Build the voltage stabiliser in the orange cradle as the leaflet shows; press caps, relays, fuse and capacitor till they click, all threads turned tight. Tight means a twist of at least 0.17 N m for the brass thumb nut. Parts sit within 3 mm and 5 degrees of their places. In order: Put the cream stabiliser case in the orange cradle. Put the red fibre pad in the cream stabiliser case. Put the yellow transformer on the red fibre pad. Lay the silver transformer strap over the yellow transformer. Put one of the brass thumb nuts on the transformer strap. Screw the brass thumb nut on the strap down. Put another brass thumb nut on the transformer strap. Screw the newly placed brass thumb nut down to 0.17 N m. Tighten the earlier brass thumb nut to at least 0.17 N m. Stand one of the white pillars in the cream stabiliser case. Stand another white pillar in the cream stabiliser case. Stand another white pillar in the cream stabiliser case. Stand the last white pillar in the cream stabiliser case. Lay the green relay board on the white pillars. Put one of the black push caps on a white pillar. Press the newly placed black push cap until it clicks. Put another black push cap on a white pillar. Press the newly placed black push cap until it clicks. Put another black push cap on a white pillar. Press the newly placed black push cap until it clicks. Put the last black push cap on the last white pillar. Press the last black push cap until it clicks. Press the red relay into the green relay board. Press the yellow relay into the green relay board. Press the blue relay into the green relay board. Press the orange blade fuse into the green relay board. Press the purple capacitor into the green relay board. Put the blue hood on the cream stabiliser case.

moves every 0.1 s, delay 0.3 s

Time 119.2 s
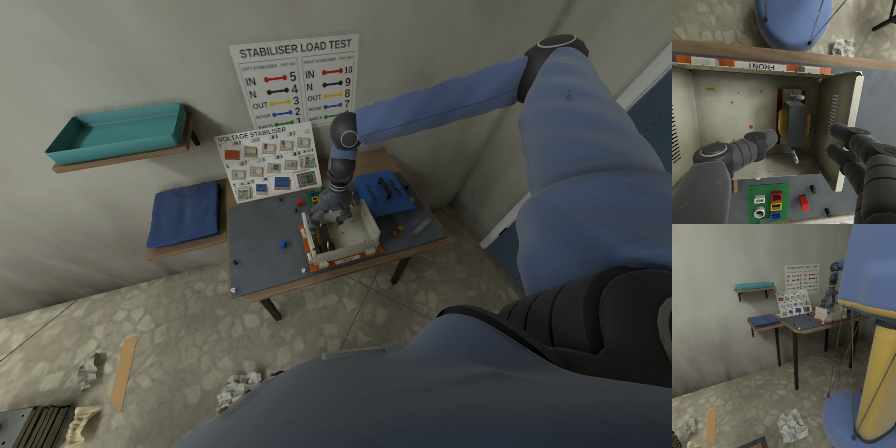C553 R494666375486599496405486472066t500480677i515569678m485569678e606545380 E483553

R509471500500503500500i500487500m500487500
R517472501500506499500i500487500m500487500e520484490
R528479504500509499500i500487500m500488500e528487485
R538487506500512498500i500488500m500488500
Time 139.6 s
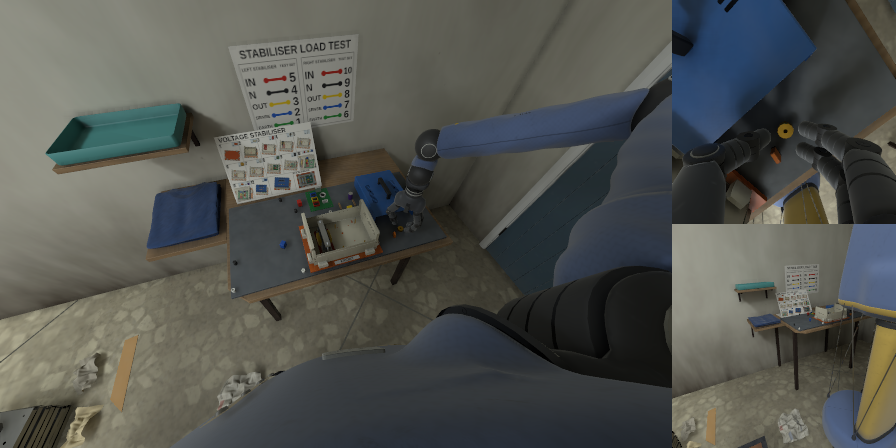C553 R567686389500600499588499453034t500471677i515528678m485527678e651549349 E483553

R499504498
R499504498
R499504499
R499504499
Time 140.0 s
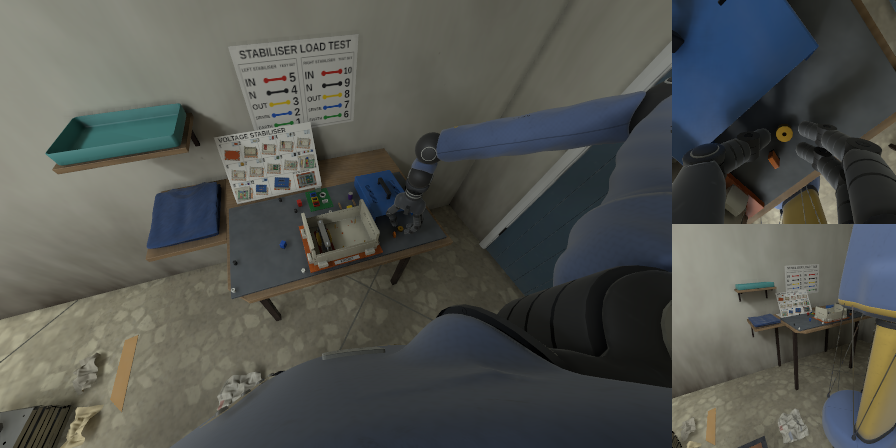C553 R568689390500600500589500454034t500471677i515528678m485527678e651550349 E483553

R499504499
R500504499
R500503499
R499498499
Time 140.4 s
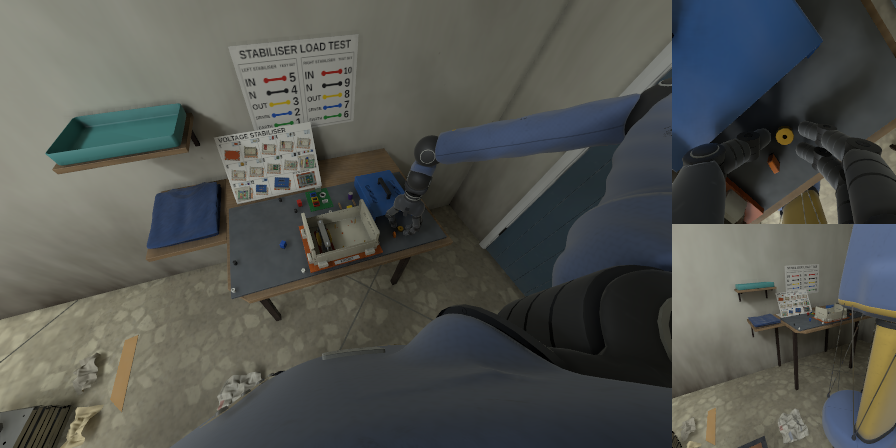C553 R567691389500600500589500454034t500471677i515528678m485527678e651551350 E483553

hold
R500499499
hold
hold
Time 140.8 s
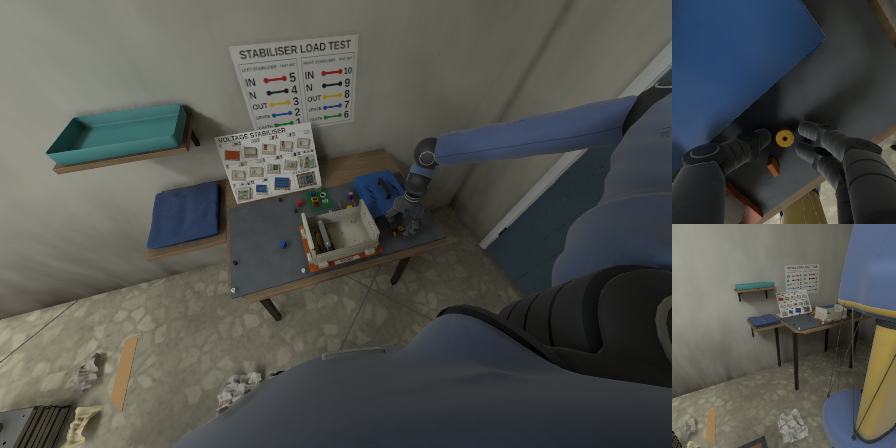C553 R567692390500600500589500454034t500471676i515528678m485527678e651552350 E483553

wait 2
R499498499500500500500t500505500i500496500m500496500
hold
Rt500505500i500496500m500496500
R500498499500501500500t500505500i500496500m500496500
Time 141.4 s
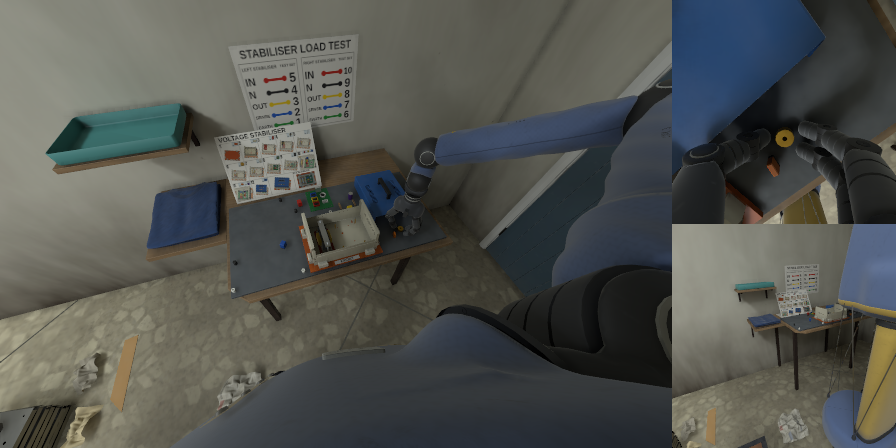C553 R567692389500600500589500454034t500471677i515528678m485527678e651552350 E483553

Rt500505500i500496500m500496500
R499498499500500500500t500505500i500496500m500496500
Rt500505500i500496500m500496500
Rt500505500i500496500m500496500
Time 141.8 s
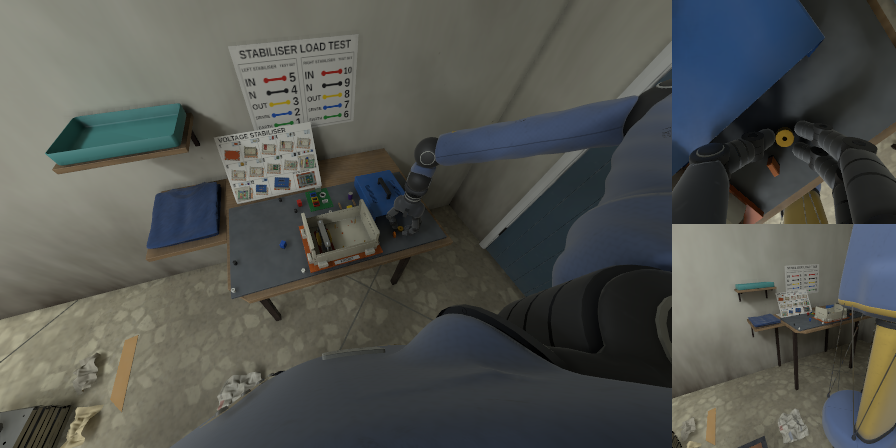C553 R568692389500600500588500453022t500478677i515522678m485522678e651552350 E483553

Rt500499500i500496500m500496500
Rt500503499i500499500m500499500
Rt500509496i500495498m500495498
Rt500516493i500491496m500491496
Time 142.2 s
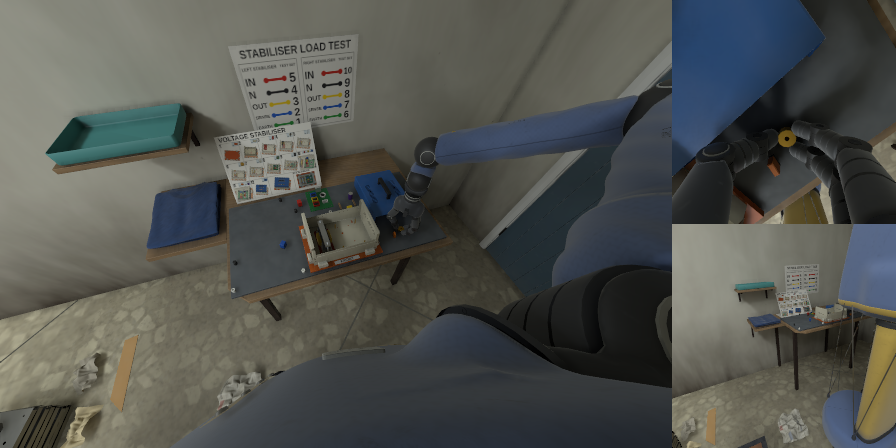C553 R567692390500600500589500454014t500482677i515519678m485518678e651552350 E483553

Rt500516493i500489495m500489495
Ri500489496m500489496
hold
hold
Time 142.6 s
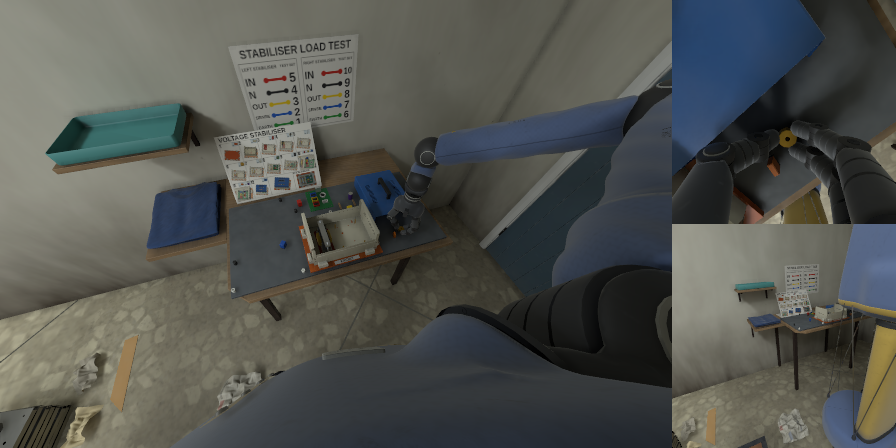C553 R567692389500600500589500454011t500484676i515518678m485517678e651552350 E483553

R500488498
R500475498
R499460499
R499449499
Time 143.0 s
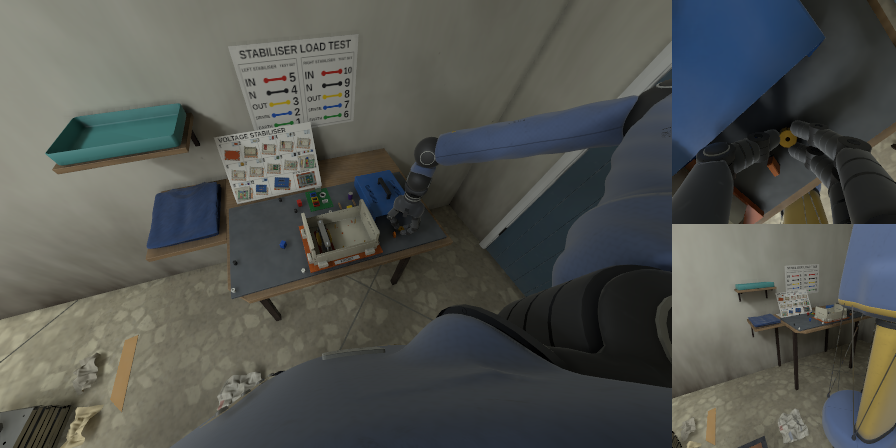C553 R567692389500600500589500454011t500484676i515518677m485517678e651552350 E483553

R497443499500498500500e508479490
R494444499500496499500
R486452498499491499500
R478461497499485499500
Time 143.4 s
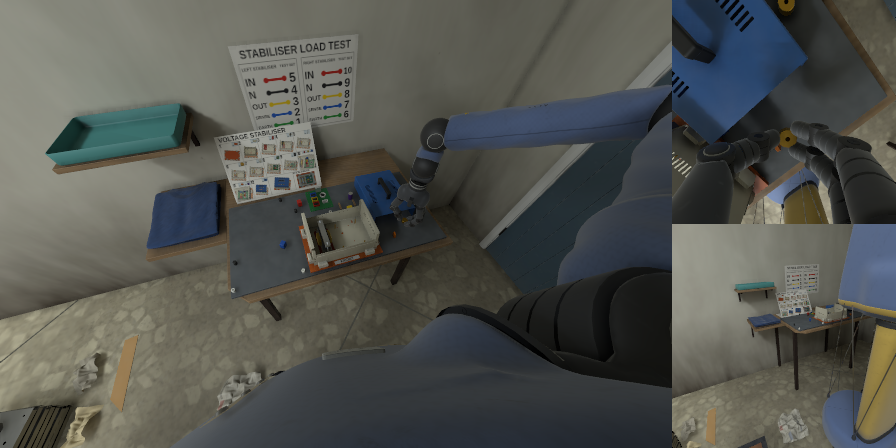C553 R567674389499600501589501454011t500484676i515518677m485517678e655547346 E483553

R468474497499478498500
R460484497499472498500e469486529
R450492496499466498500e461485535
R445496495500462499500e455487536
